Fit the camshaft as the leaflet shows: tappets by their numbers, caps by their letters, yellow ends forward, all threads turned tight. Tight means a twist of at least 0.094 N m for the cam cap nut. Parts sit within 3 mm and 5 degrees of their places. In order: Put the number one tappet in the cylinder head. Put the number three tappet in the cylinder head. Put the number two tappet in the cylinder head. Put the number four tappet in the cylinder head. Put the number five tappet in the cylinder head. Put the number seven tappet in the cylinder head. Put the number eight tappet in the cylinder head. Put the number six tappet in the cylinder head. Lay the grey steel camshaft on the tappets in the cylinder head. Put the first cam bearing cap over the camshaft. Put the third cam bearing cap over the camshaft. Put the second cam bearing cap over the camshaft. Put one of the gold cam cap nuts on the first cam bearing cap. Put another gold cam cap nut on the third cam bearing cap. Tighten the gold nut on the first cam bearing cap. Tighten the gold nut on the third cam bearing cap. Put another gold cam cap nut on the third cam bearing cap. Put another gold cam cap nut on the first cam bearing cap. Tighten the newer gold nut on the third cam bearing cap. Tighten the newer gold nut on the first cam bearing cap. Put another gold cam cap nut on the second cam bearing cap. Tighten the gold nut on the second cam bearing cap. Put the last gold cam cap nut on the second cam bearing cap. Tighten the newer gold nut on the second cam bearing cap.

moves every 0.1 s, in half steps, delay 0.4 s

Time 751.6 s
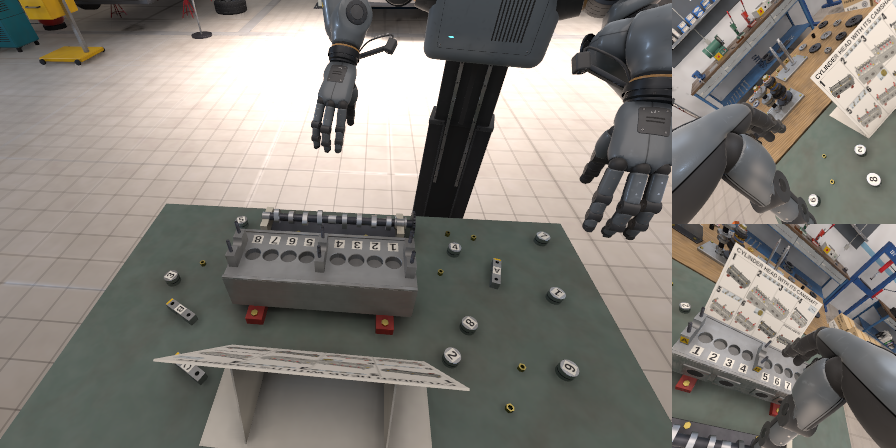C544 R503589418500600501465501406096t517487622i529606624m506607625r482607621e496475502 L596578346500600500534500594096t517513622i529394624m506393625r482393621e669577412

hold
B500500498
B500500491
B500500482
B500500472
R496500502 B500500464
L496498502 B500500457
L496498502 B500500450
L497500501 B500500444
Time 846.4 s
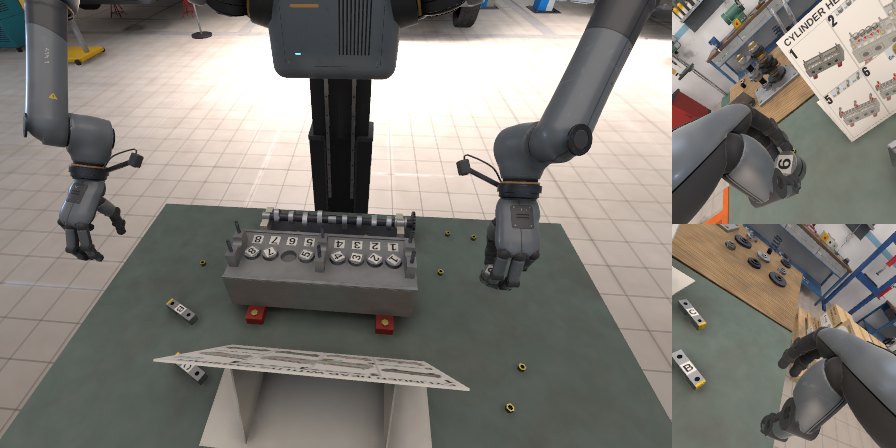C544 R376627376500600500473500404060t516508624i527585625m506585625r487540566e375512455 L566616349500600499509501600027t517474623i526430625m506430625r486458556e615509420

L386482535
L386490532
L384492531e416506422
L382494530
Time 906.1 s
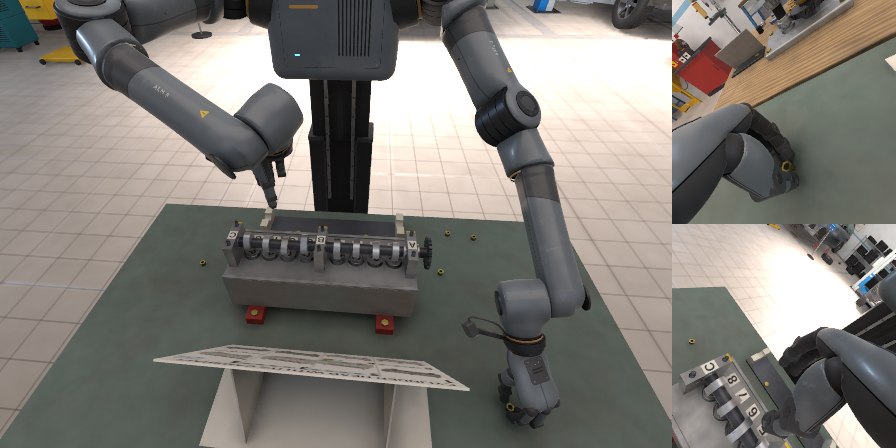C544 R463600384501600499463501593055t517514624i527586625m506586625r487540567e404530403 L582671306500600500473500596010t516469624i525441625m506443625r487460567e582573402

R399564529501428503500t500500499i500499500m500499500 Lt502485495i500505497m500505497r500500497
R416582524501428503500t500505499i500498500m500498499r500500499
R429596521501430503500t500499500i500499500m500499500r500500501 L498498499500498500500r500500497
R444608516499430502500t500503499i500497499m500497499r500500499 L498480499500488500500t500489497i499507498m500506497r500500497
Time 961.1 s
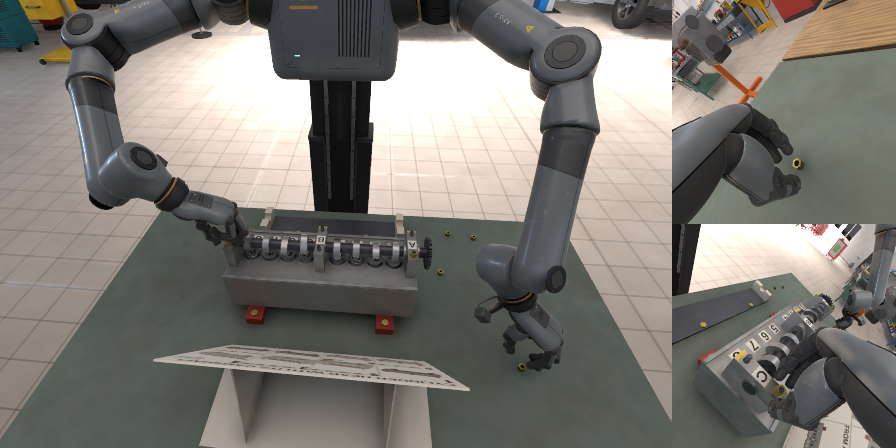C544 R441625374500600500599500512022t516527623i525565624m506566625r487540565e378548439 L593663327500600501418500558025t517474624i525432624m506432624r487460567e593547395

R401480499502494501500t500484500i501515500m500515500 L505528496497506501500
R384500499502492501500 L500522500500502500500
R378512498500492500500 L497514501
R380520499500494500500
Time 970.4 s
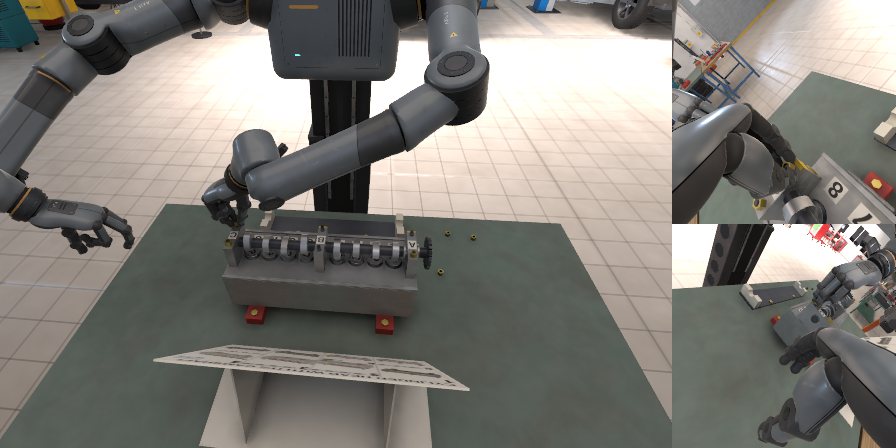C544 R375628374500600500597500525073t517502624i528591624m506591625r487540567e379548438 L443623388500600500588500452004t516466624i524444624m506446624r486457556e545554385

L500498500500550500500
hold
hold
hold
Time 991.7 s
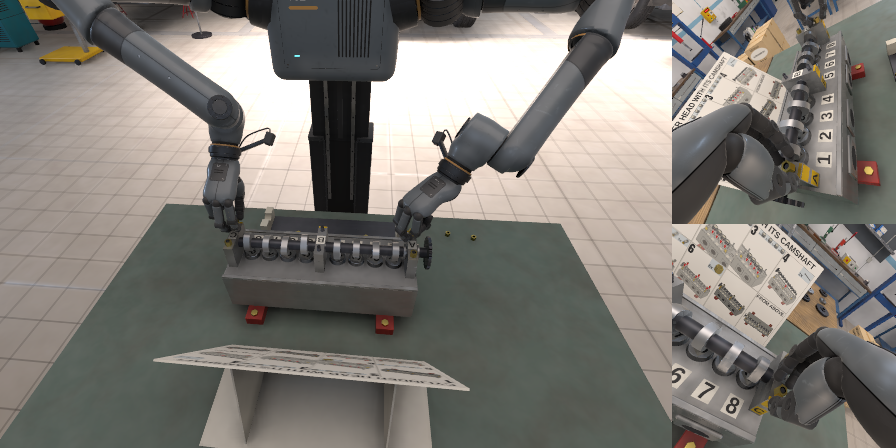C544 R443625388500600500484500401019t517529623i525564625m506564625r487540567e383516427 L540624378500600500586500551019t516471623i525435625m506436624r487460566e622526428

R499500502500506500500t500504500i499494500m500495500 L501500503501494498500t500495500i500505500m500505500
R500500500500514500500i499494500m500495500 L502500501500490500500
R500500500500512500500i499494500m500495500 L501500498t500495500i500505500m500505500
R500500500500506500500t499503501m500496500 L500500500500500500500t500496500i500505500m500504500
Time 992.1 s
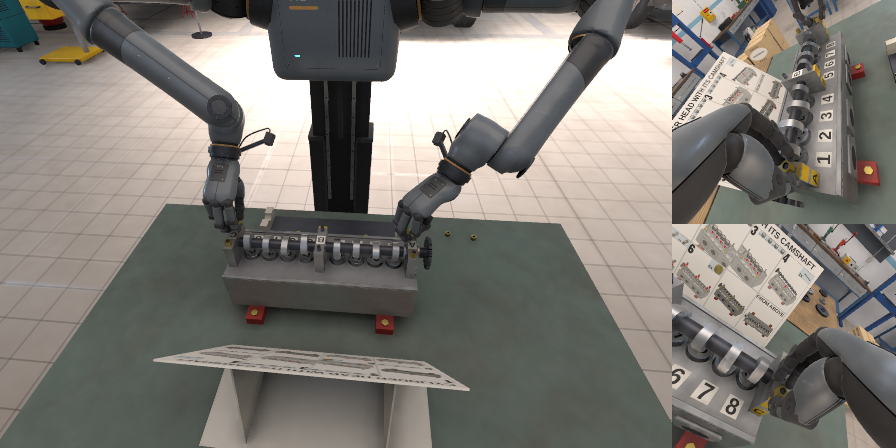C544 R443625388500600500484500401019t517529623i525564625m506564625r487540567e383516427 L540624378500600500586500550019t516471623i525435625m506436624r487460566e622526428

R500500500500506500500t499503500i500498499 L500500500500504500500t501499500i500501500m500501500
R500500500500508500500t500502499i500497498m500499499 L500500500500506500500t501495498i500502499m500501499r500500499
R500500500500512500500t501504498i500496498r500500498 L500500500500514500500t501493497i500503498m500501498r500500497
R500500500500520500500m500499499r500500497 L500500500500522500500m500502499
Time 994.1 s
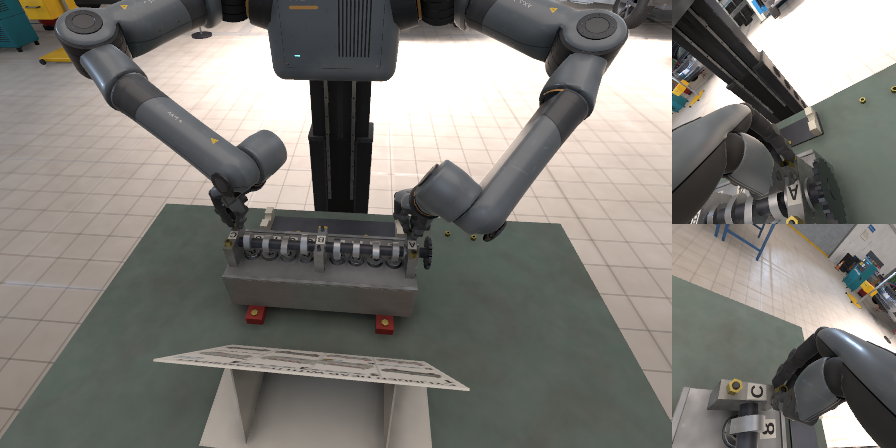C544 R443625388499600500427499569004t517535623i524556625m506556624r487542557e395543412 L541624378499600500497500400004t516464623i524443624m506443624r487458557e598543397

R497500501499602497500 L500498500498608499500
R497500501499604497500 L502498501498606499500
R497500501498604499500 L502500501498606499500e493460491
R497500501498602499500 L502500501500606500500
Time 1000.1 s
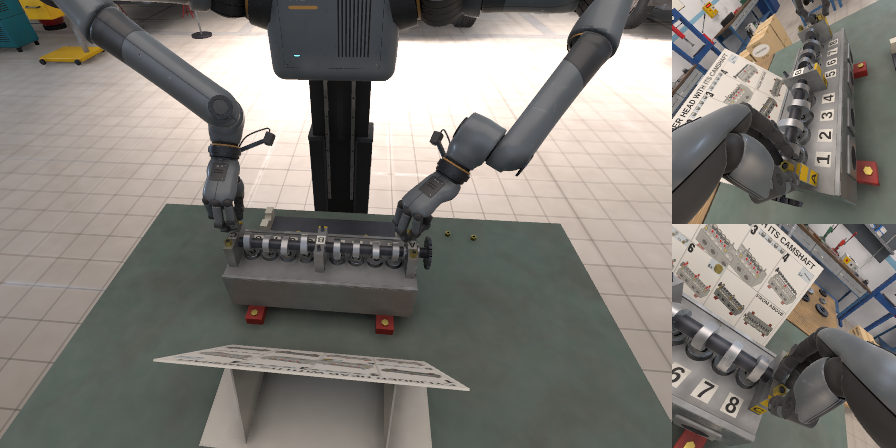C544 R443625389500600500484500401018t517529624i525564625m506565624r487540566e383516426 L540624379501600500585500553018t517470624i525435624m506435625r487460567e622526428

R500500500500522500500t500505500m500496500 L500500500499502502500t500495500i500504500m500506500
R501500498500514500500t500505500i500495500m500496500 L501502498499504502500t500495500i500504500m500505500
R501500498500508500500t500500499m500496500 L501502498500504500500t501500500i500504500
R500500500500506500500t501503499i500499500m500501500 L500500500500506500500t500498499i500499500m500501499
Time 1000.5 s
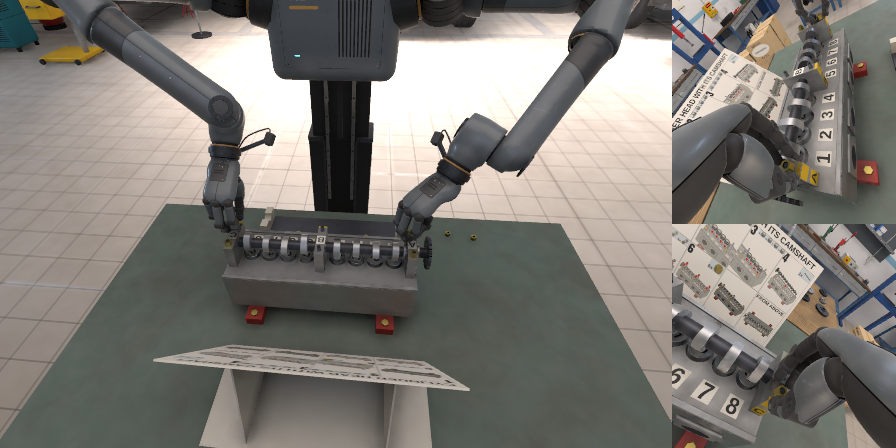C544 R443625388500600500483500402017t517530624i525564625m506564624r487540566e383516426 L541624378501600500585499553017t517470624i525436624m506436625r487460567e622526428

R498502499500508500500t501507498i500499499m500499499r500500499 L498500499500510500500t501494498i500502499m500502498r500500499
R500500500500516500500t501511497i500497498m500498498r500500497 L500500500500516500500t501489497i500504499m500504498r500500497
R501500498500530500500t501509498 L500500500500530500500t501489497i500504499
R499500497500552500500t501509497r500500497 L500500500500554500500t500492498m500502500r500500497
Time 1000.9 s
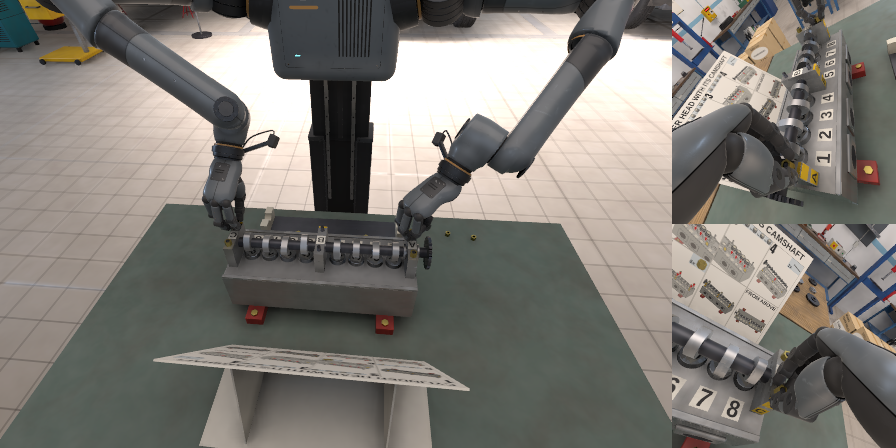C544 R443625388500600500471500404008t516533624i524558625m506558625r487540566e384518424 L541624378500600500586500550008t517466624i525440625m506443625r487460567e622527428

R499500495500572500500t501510497i500496499m500498499r500500497 L498500499500574500500t500491497i500504498m500503499r500500497
R499500495500586500500m500497499 L498502499500590500500t500490497i500505498m500504498r500500497
R498500496500596500500t502510497r500500497e536544459 L498500499500602500500t501489497r500500497
R498500496500600500500 L498500499500606500500m500504498r500500497
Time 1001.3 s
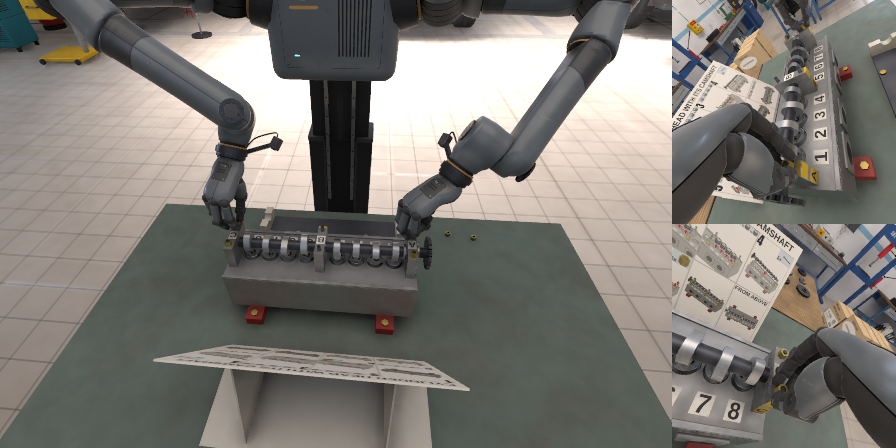C544 R443625389500600500459500409006t516536623i524558624m506558623r487540564e386520421 L541624378500600500592500538005t517464623i525441625m506444624r487460564e622529429

R498500496500602500500t502511497i500496499r500501497 L498500499501608498500t501489496
R497500498501604498500m500496499 L500500500501608498500r500499498
R497500498501604498500 L500500500501608498500
R496500500500602500500r500501498 L499500502499608497500
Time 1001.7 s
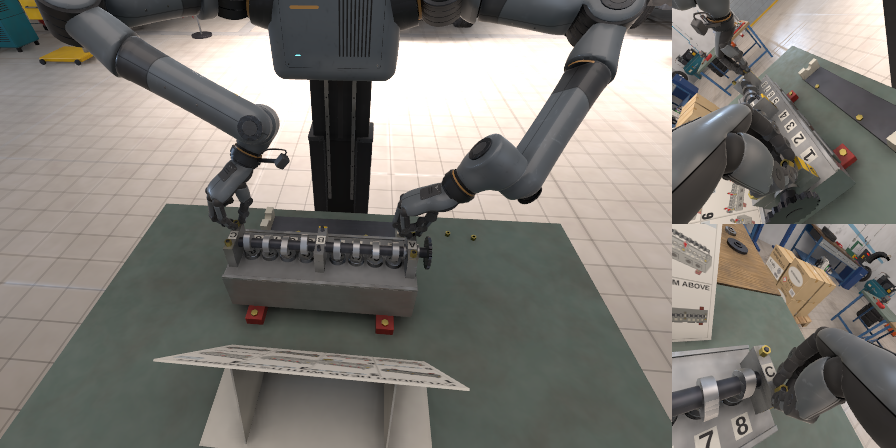C544 R443625388500600500413500451005t516536623i524557624m506558623r487541561e393529412 L541624378500600500597500474004t517463623i525441624m506444624r487460561e619537421

R496500500498602499500 L499500502499608497500t500489497r500499499
R496500500499602497500 L500500500499608497500
R495500501499602497500 L500498500499608497500
R496500502501604498500 L502500501497608498500
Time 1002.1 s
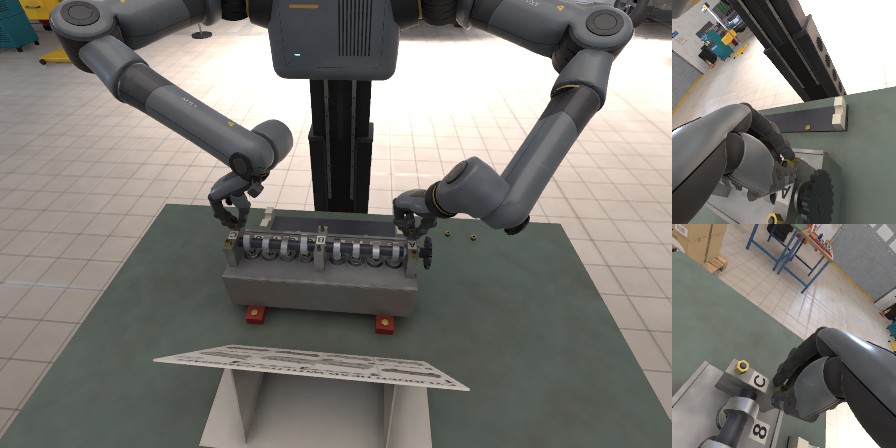C544 R443625388500600500403500526004t516536623i524557624m506558624r487541558e397539410 L541625378499600500547501412004t517463623i525441624m506444624r487459558e608544407

R496500502501604498500 L502500501497608498500
R498500503498604499500 L502500501499608497500
R498500503498604499500e459500550 L502500501499608497500
R499500502499602497500 L502500501498606499500e486462485
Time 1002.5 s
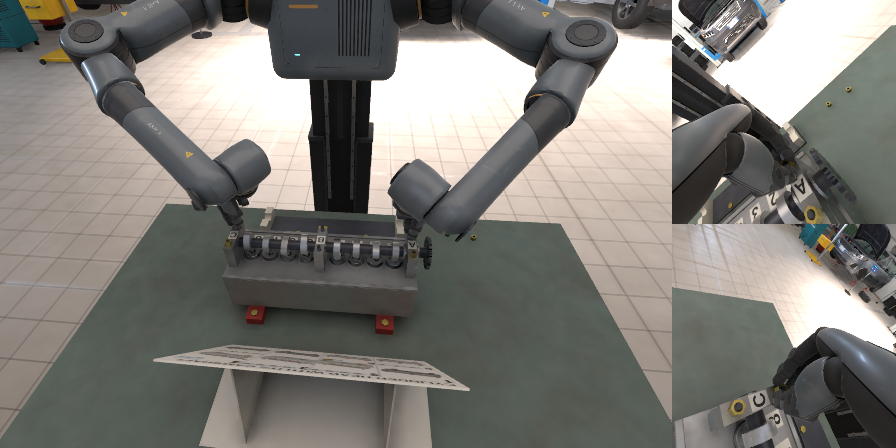C544 R443625388500600500458500591004t516537623i524557624m506558624r486542556e393546415 L540625378499600501459500409004t517463624i525441624m506444624r487458557e594543394

R499500502499602497500 L503500499500606500500
R501500503498604499500 L503500499500606500500
R502500501500604500500t503511496i500495498m500494497r500501500 L503500499500606500500
R502498501499604497500 L503500499500606500500
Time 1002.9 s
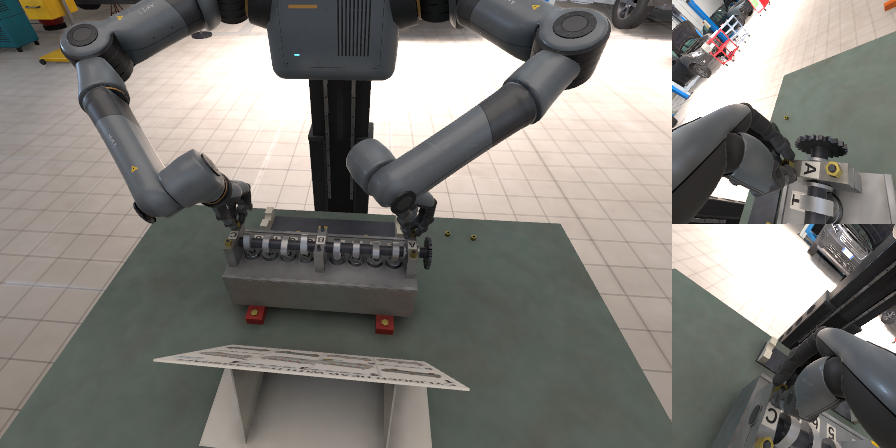C544 R442625388500600500534500594004t516537623i524557624m506558624r486542556e385547426 L540625378500600500405500468004t517463624i525442624m506444624r487458557e588537390

R502498501499604497500 L503500499500606500500t500490496m500503499r500499499
R502498501498602499500 L504500500500606500500
R503498499498602499500 L502500501499604502500
R503498499498586499500t501510497 L502498501501588503500t501489496
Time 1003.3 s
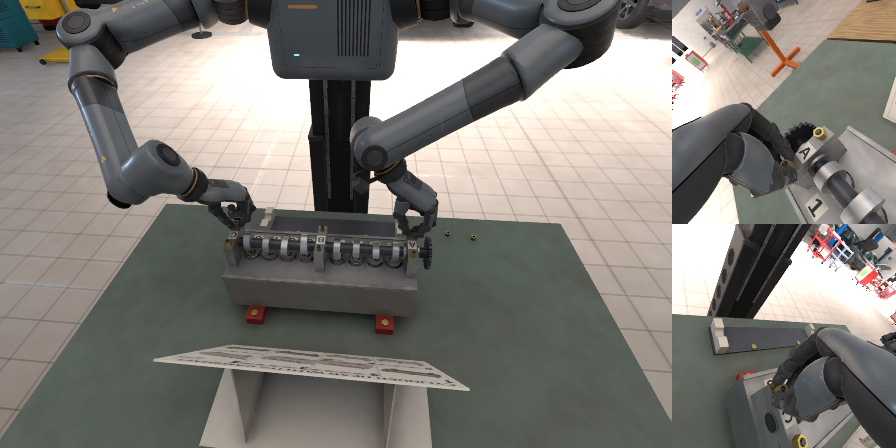C544 R442625389499600500586500552004t516537623i524557624m506558624r486543556e378545437 L540625378500600500408500538004t517464624i525442624m506444624r487458557e590530390

R503498499498564499500 L502498501502566501500
R501498498498550499500 L501500498500552500500
R501498498498546499500 L501500498499546502500
R501498498498538499500e502470492 L500498500501538503500
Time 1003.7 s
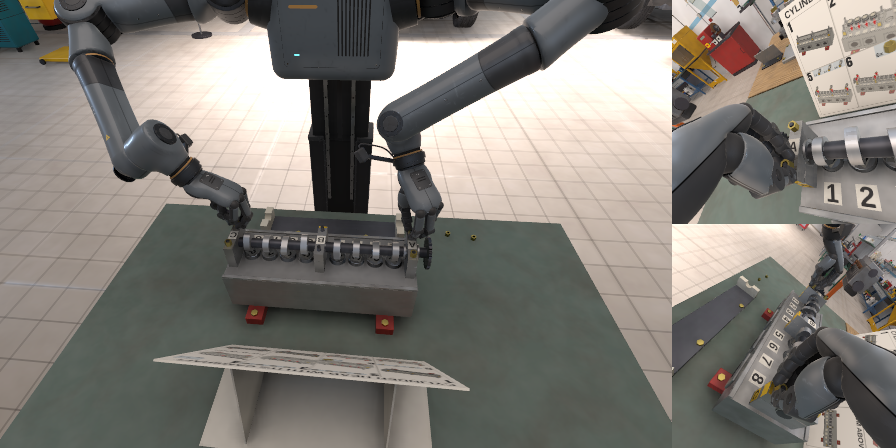C544 R442626389500600501597501477004t517537623i524557624m506557623r486543556e373537452 L540625378501600500464500593004t516464623i525442624m506444624r486457556e598520396

R501498498501522498500 L500498500502522501500t500491498
Lt499494498i500504499m500502499
R499498497500500500500
hold
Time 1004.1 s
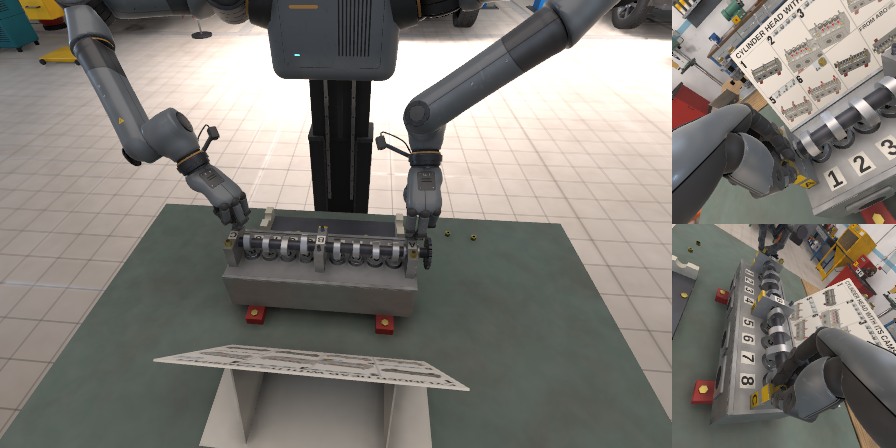C544 R443626389500600500579500438004t517536623i524557624m506557623r486543556e372530455 L540625379501600499508501600004t517463623i525441624m506444624r486457556e605514404

Rt500507498i500497499m500498499 Lt500496499i500502499m500502499
R501496498500498500500t500501500i500499500m500499500 L500500500500498500500t500499500i500501500m500501500
R499496497500496500500t500499500i500501500m500501500 L500498500500494500500t500501500i500499500m500499500
R499496497500492500500t500499500i500502500m500502500 L500498500500492500500t500501500i500498500m500498500
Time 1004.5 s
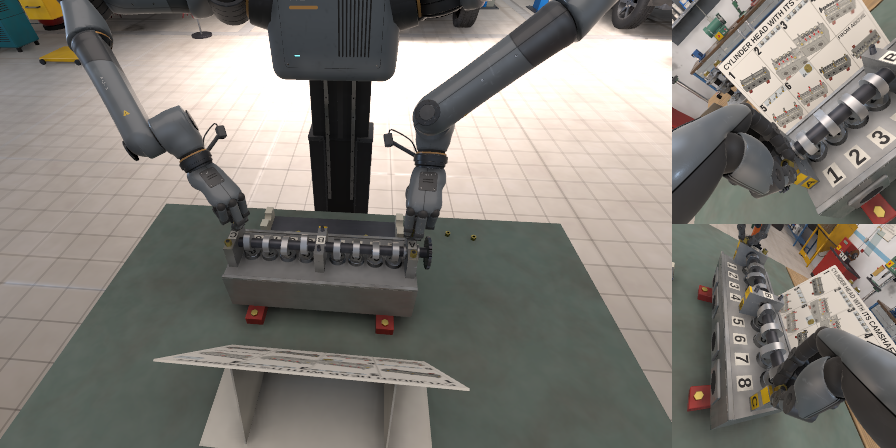C544 R443626389500600500573500431004t517536623i524557624m506557623r486543556e372528454 L540625379500600500518500598004t516463623i525441624m506444624r486457556e607512406

R498496499500482500500t500499500i500502500m500503500 L500498500500482500500t500502500i500498500m500498500
R497498501502464501500t500498500i500502500m500503500 L500496500500462500500t500503500i500497500m500497500
R497500501500448500500t500496499i500504500m500503500 L498498499500448500500t501505500i500495500m500494500r500501503
R499500502500442500500t500497500 L499500497500442500500i501494500r500502506
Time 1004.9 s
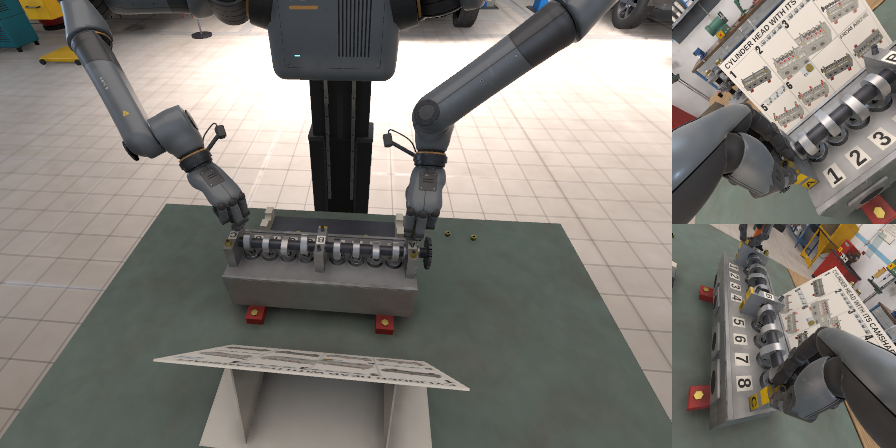C544 R443625389500600500574500433007t517534624i525558624m506558624r486543556e372528454 L540624379500600500515500599007t516465623i525440624m506443625r486457556e606513405

R500500500499426502500t500497500m500502500r500499503 L499498497500426500500i500497500r500503507
R500498500499406502500t500499500m500502501r500499505 L501498498500406500500i500501500r500502506
R499498497500396500500i500501500m500502501r500499505 L502500497499394497500t500501500i500503500r500501505
R498500496502394501500r500499505 L500500496501392498500r500500503
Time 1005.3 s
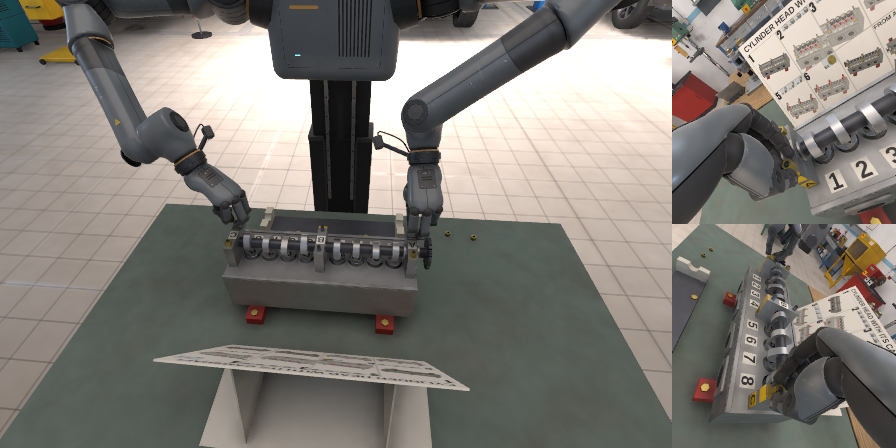C544 R443625389500600500591500458014t517531624i525562624m506561623r486543556e372533453 L540624379500600500484500599015t517469623i525435624m506438625r487458558e602517400

R498500496501394503500r500499505 L499500497500392500500
R499500497498394503500m500501500r500499504 L501500498500392500500e473544486
R501500498500394504500r500499503 L502500501500394500500
R501500498500394504500 L503500499500394500500
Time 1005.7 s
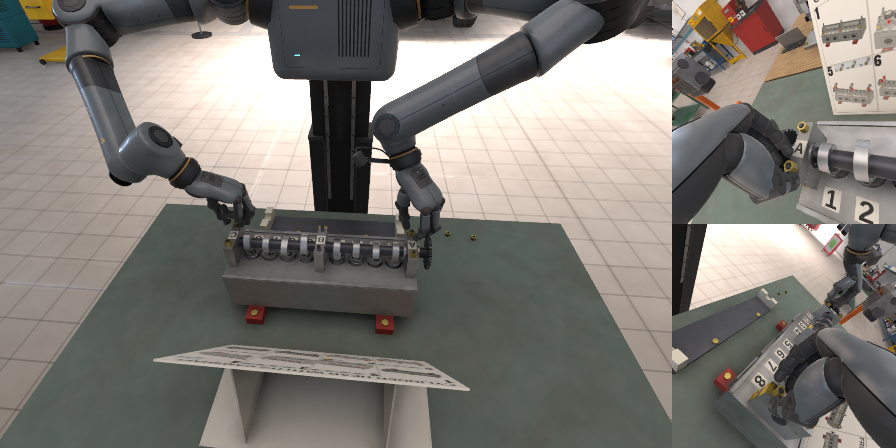C544 R442624389501600499598499517017t517529624i525563624m506563624r487542561e375540445 L540623378500600500430500571018t517470623i525435624m506436625r487460565e595526393

R501502498500394504500 L503500499500394500500
R501502498500392504500 L501500498500394500500
R501500498498392503500 L503500499500392500500
R500500500498394503500 L502502501500392500500
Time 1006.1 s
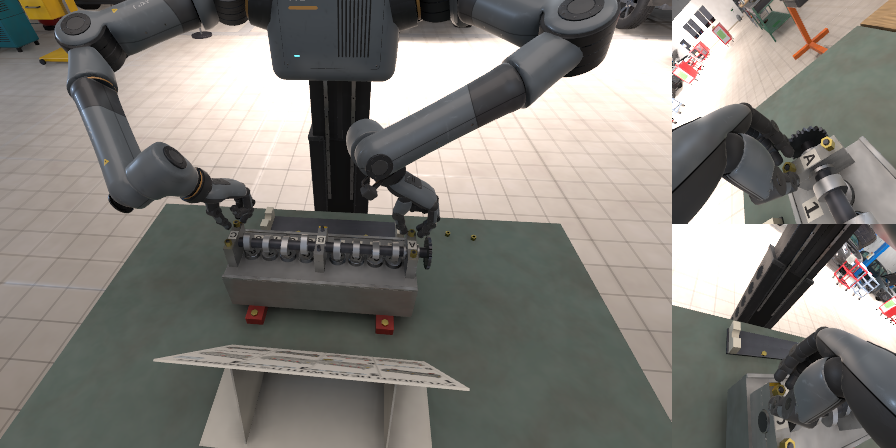C544 R442624388501600500547500588018t517530623i525564624m506564624r487540566e385546425 L540623378500600500401500487018t517471623i525436624m506436625r487460566e590538390

R500500500498394503500 L501500503498394499500
R500500500498394503500 L503500502498394499500
R502500501498394503500 L503500502499392502500
R503500499498394503500 L501500503499392502500
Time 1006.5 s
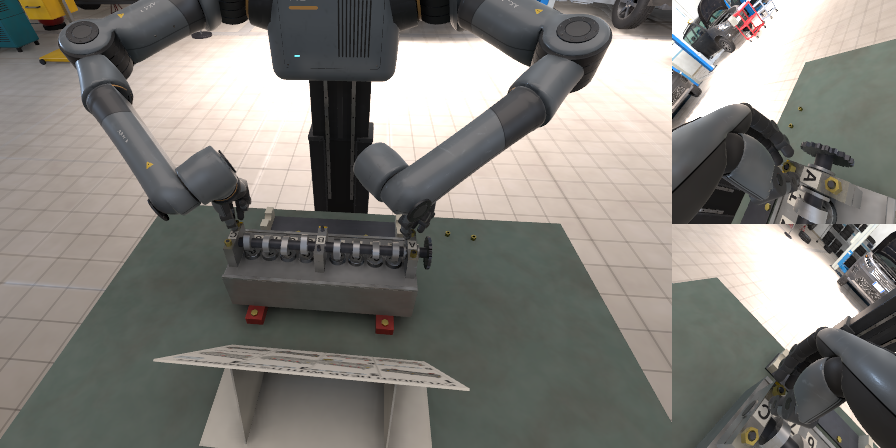C544 R442624388501600500478500598018t517530623i525564624m506564624r487540567e392546416 L540623378500600500435500424018t517471623i525436624m506436625r487460566e592543393

R503498499499394502500 L501500503497394501500e558488560
R502498501499394502500 L501500503497394501500
R501500503499394502500 L498500503499392502500
R499500502500394500500e477446519 L498502503499392502500
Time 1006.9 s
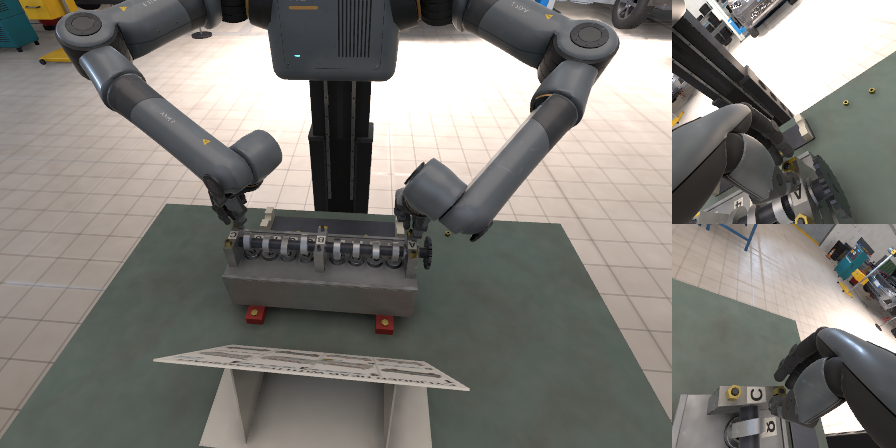C544 R443624388501600500415500552018t517530623i525564624m506564624r487540567e396541411 L541624378500600500511500401018t517471623i525436624m506436625r487460566e602546401

R499500502500396500500 L498502503498394499500
R501502503499396502500 L498502503498394499500
R501502503499412502500 L496502502497410501500
R499502502500434500500 L496502502497432501500e512460523
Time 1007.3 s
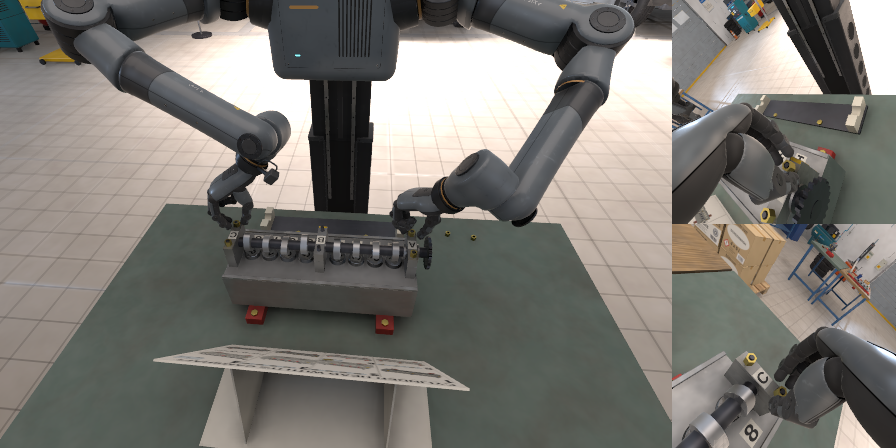C544 R443625388500600500407500464018t517530623i525564624m506564624r487540567e393529412 L541624378500600501586500449018t517471623i525436624m506436625r487460566e617541419

R497502501500446500500 L496502502497444501500
R498502499500450500500 L499502502500448500500
R500500500500464500500 L499500502500462500500
R500500500498484499500
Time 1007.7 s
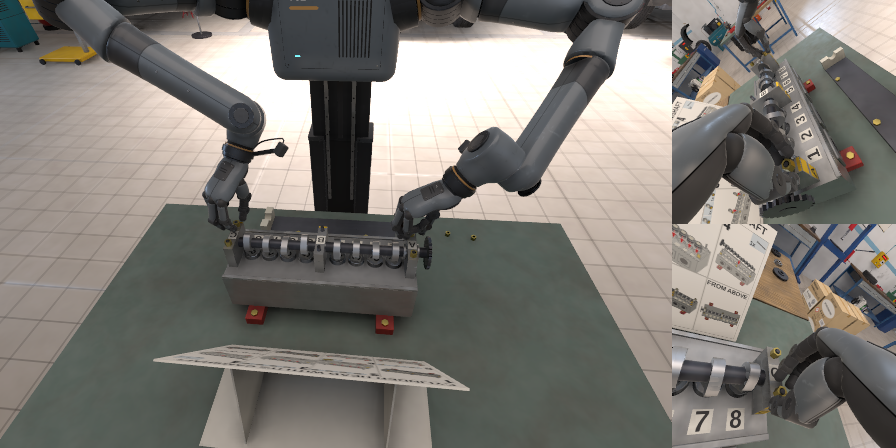C544 R443625388500600500448500414018t517530623i525564624m506564624r487540567e387521419 L541624378501600501599499513018t517471623i525436624m506436625r487460566e622535428

R500500500
L500500500500500500500
hold
Lm500501500
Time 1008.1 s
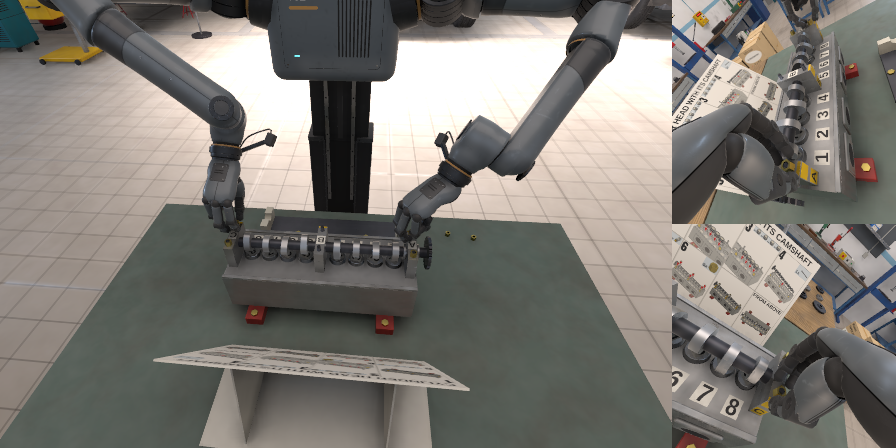C544 R443625388500600500482500402018t517530623i525564624m506564624r487540567e383516427 L541625378501600500587499549018t517471623i525436624m506436625r487460566e622528429

Rt500505500i500496500m500495500 L499500502500506500500t500496500i500504500m500505500
R499500502500502500500 L499502502500514500500
R500500500502504501500i500496500m500495500 L500502500502514501500t500496500i500504500m500505500
R500500500502504501500i500496500m500495500 L501500498500508500500t500496500i500505500m500504500
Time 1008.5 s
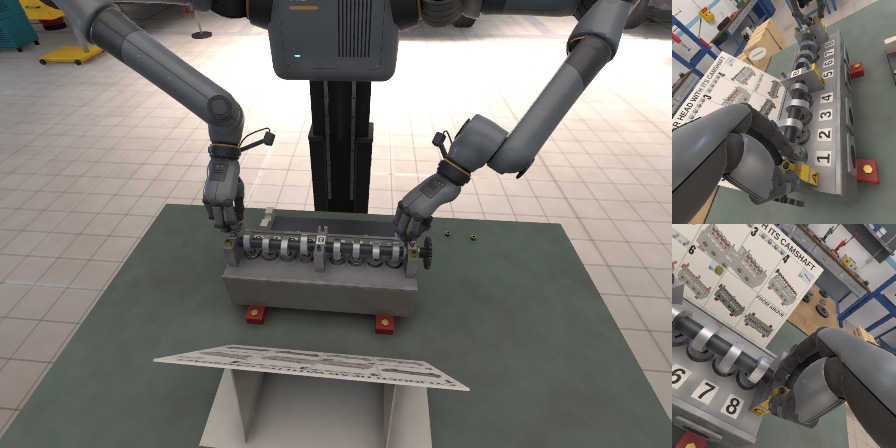C544 R443625388500600499484499401018t517530623i525564624m506564624r487540567e383516427 L541624378500600500587500550018t517471623i525436624m506436625r487460566e622528429

R501500498500504500500t500500499i500499500m500499500 L503500499500506500500t500498500
R500500500500506500500t501505499m500499499r500500499 L500500500500506500500t500497499i500501499m500501499
R500500500500512500500t501509497i500498499m500498498r500500497 L500500500500510500500t500493497i500502498m500502498r500499498
R500500500500518500500t501506499i500499500m500499499 L500500500499518502500t501490496i500504498m500504497r500500497
